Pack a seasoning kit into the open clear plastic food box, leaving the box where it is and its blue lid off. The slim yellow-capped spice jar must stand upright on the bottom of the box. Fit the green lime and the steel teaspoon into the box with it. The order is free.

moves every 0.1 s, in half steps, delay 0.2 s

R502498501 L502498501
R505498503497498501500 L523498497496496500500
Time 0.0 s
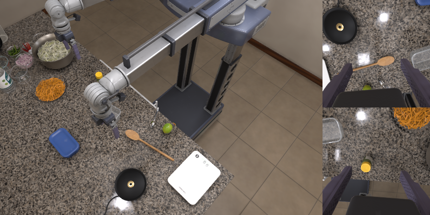C559 R396719456500600500429500570080e417656471 L452719354500600500429500570080e469656372

R508498507493494501500 L553496491489492499500
R514496512488488500500 L591496485482484499500
R517496514486484501500 L622492480475480500500
R521494516484482504500 L638490475472476500500
R521494516484480504500 L640486476469478501500
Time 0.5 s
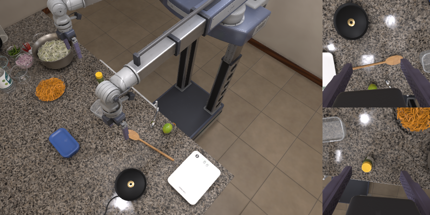C559 R398719457500600495425504566080e418656474 L464719351501600492423506564080e477656374

R521492516482480503500 L641484475469478501500
R519492515482482503500 L641480475470476504500
R519490515484482504500 L639478474470476504500
R519490515483482506500 L638474475470478504500
R519488515483482506500 L638472475469478505500
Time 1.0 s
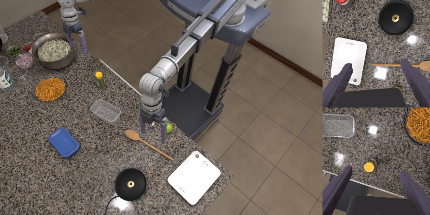C559 R402717461499598480415509552080e424656486 L499715344503594467412518544080e509656384

R521488516483482506500 L636470476471480506500
R518486517483482506500 L637468477470480508500
R519486515484482507500 L636464476470480508500
R519484515483482509500 L636462476469480510500
R519484515483484509500 L636460476471482511500
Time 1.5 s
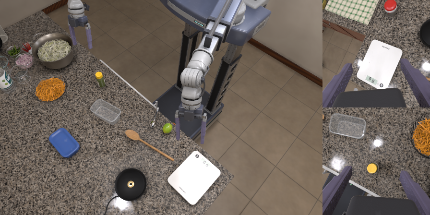C559 R407715465498594465407511536080e430656497 L533708338505584445405520522080e538656394

R518482517483484509500 L636458476471482511500
R518482517483484509500 L633456477471482511500
R519480515483484509500 L633452477470484513500
R519480515482484511500 L632450479470484513500
R517480514485484510500 L622452480471486514500
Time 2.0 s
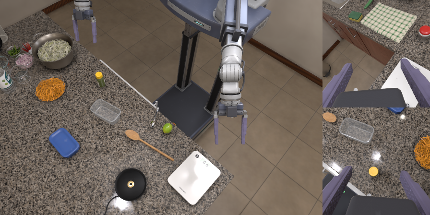C559 R412711469496587452402507520080e436656508 L567699331507568427401513503080e565656401

R515482513488486509500 L607458483475488511500
R511486509489490507500 L584464486481492510500
R508488507492494507500 L562472489485494505500
R504492505494496503500 L539482492491496504500
hold
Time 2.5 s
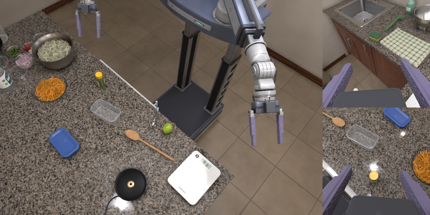C559 R416707472496581441400501508080e442656517 L594689326507552415400501492080e586656404

L503496499
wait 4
R500500500500500500500
hold
hold
hold
R499504502 L497502501
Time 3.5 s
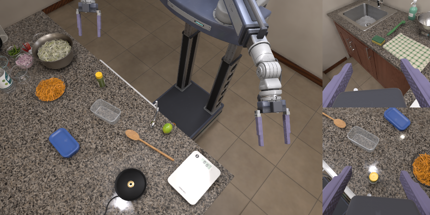C559 R416706472496580440400500507080e443656518 L598688326508550414400500491080e590656405

R497512501e500514500 L497512501e497514501
R498524499e500524500 L500522500e500524500
R500532500e500534500 L500532500e500534500
R500542500e501540498 L500540500e500540500
R500550500e499546497 L500548500e499546497
R500558500e499548495 L500556500e500548496
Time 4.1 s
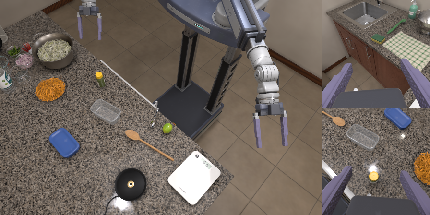C559 R416711472496580440400500507080e442660518 L598693326508550414400500491080e590660405

R500558500e499548495 L500558500e500548496
R500558500e499548495 L500556500e499548497
R499554502e498548499 L500550500e498548499
R499556502e499548497 L499552502e498548499
R499556502e499548497 L499552502e498548499
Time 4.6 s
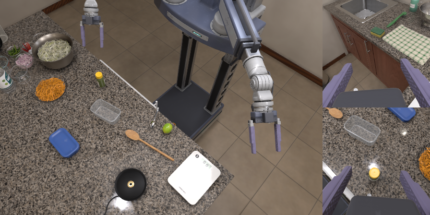C559 R416724472496581441400500507080e442673517 L598706326508552415400500491080e590673404

R498554499e499548497 L498552499e498548499
R498554499e500548500 L498550499e498548499
R500554500e501548498 L500552500e498548499
R500554500e501548498 L500552500e500548500
R500554500e501548498 L500550500e500548500
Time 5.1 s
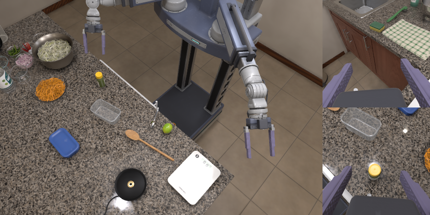C559 R416737472496581441400500507080e442685517 L597719326508551415400500491080e590685404

R500554500e500548500 L500550500e500548500
R500556500e499548497 L499554502e500548500
R499554502e500548500 L499552502e498548499
R499556502e499548497 L500552500e498548499
R500552500e500548500 L500550500e500548500
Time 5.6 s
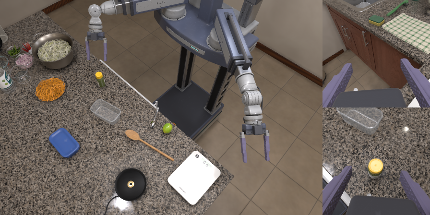C559 R416750472496581442400500507080e442697517 L598731326508552415400500491080e590697404

R500554500e499548497 L500552500e500548500
R500556500e499548497 L500552500e498548499
R499554502e498548499 L500550500e498548499
R498554499e498548499 L500550500e498548499
R498550499e500548500 L499548502e499548502
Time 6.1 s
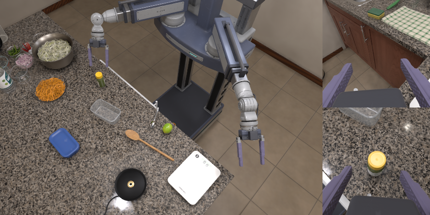C559 R416762472496581442400500507080e442710517 L598744326508552415400500491080e590710404

R500544500e501548503 L500542500e498548503
R499534502e501540505 L500532500e498540503
R499522502e501526503 L500520500e499526502
hold
R500502500
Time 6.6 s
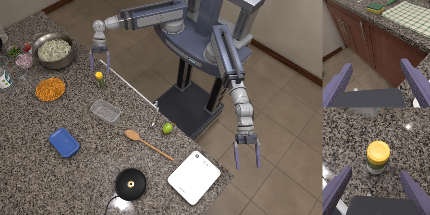C559 R416773472496580440400500507080e442722518 L598754326508550414400500491080e590722404

hold
hold
R498500483500500500478
R498500467
R497500452
R497500452
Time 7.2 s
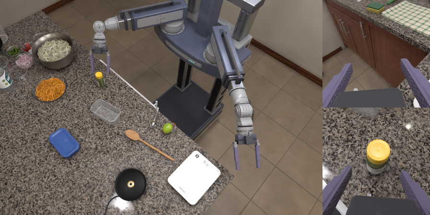C559 R416773471496580440400500507080e442723517 L598755326508550414400500491080e590723405

R498500460
R498498471500500500476
R499498486
hold
hold
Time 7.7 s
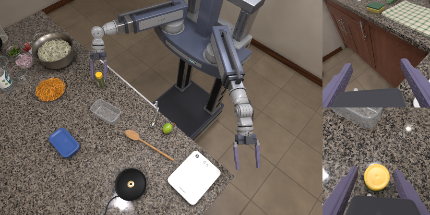C559 R415773461496580440400500507055e441723509 L598755326508550414400500491080e590723405

R500498500500500500460
R500498500500500500460
R500498500500500500460
hold
hold
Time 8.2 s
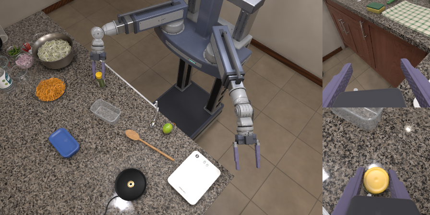C559 R415773460496580440400500507039e441723508 L598755326508550414400500491080e590723405

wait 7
R499494502 L500494500
R499482502e499484502 L500482500e497484501
R500464500e499466502 L499464502e497466501
R500448500e501456503 L499448502e498456503
R500438500e501450507 L500438500e498450503
R499436502500500500500e500452509 L500436500e498452503
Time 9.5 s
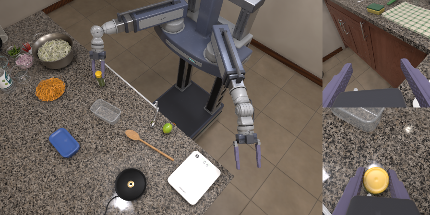C559 R415770460496580440400500507038e441720508 L598752326508550414400500490080e590720405

R499440502e500452504 L500440500e498452503
R500446500e500452500 L500448500e498452499
R500460500e499456493 L500462500e500456496
hold
hold
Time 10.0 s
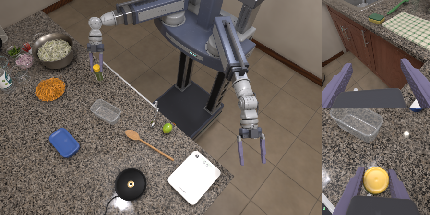C559 R415757461496579439400500507038e441707509 L598738326508549413400500490080e590707405

hold
hold
hold
R502498469
R505498434
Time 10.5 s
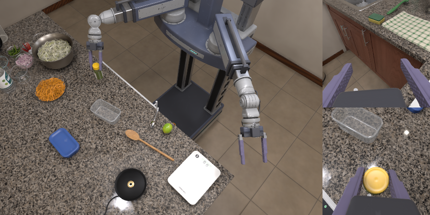C559 R415754460496580440400500507038e441704509 L598736326508550414400500491080e590704405

R507498398500502500500
R508498380
R511498368500504500500
R510496370
R511496384
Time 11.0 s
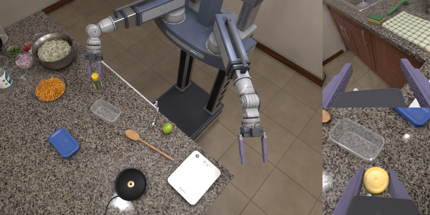C559 R417755439495580440400500508038e440704494 L598736326508550414400500491080e590704405

R508496401498502499500
R508496426
R505496447
R501498473 L499496502
R500498491
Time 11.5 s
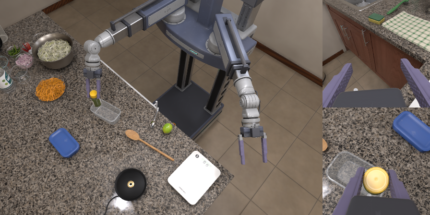C559 R419754414494580440401500510038e440704470 L598736326508550414400500491080e590704405

hold
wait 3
R498498503
hold
hold
hold
